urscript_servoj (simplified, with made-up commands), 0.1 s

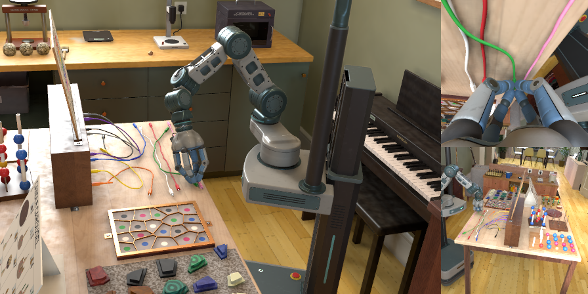R joints 64 -96 27 110 -39 41 -120, 329 172 27, -33 35 -87, -94 -3 34, 7, tips 0 -13 159, 14 0 159, 0 13 158, -11 0 158. Torso joints 553. Base. Camera 37 1670 925, 12 -88 -45, -98 -17 7
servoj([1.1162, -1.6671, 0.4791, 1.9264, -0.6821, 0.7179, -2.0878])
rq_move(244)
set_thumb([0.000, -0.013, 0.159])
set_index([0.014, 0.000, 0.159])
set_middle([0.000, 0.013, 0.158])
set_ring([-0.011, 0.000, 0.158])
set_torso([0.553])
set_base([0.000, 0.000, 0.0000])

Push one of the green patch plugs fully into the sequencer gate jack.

rq_move(255)
set_thumb([0.000, -0.005, 0.158])
set_index([0.006, 0.000, 0.158])
set_middle([0.000, 0.007, 0.158])
set_ring([-0.006, 0.000, 0.157])
